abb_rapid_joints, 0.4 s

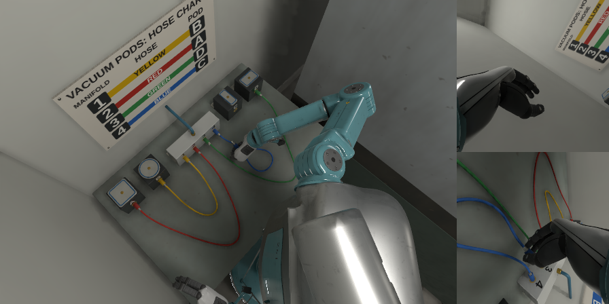R joints -64 50 28 132 39 -39 -46, 225 -436 83, 26 -51 -82, 55 78 -31, 10, tips 15 33 125, 24 58 126, 6 58 126. L joints -23 10 -27 133 -52 -5 35, 373 55 270, 89 -25 -39, -31 32 -89, 25, tips 15 -26 124, 24 -67 126, 6 -67 125. Torso joints 437. Base. Camera 251 -6 1181, 1 -35 -94, -100 -4 1
T_ROB_R: MoveAbsJ [-64.3,50.4,28.3,131.7,38.6,-38.8,-45.9], vmax, fine, tool0;
T_ROB_R: g_MoveTo 10.0;
T_ROB_R: Set_thumb [14.6,32.7,124.9];
T_ROB_R: Set_index [24.2,57.7,125.8];
T_ROB_R: Set_middle [6.2,57.6,125.9];
T_ROB_L: MoveAbsJ [-22.7,9.9,-27.1,133.3,-51.8,-5.1,34.9], vmax, fine, tool0;
T_ROB_L: g_MoveTo 25.5;
T_ROB_L: Set_thumb [15.2,-26.4,124.4];
T_ROB_L: Set_index [24.0,-66.8,125.7];
T_ROB_L: Set_middle [6.2,-67.0,125.2];
Set_torso [436.9];
Set_base [0.0,0.0,0.0];

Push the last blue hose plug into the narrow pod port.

T_ROB_R: MoveAbsJ [-66.0,42.7,39.5,120.2,62.5,-39.7,-71.9], vmax, fine, tool0;
T_ROB_R: g_MoveTo 0.0;
T_ROB_R: Set_thumb [16.1,44.9,121.0];
T_ROB_R: Set_index [23.0,52.5,124.0];
T_ROB_R: Set_middle [5.7,51.8,123.0];
T_ROB_L: MoveAbsJ [-22.8,9.8,-27.0,133.2,-51.9,-4.9,34.9], vmax, fine, tool0;
T_ROB_L: Set_thumb [15.1,-26.5,124.4];
T_ROB_L: Set_index [23.6,-66.9,125.9];
T_ROB_L: Set_middle [6.1,-67.7,125.5];
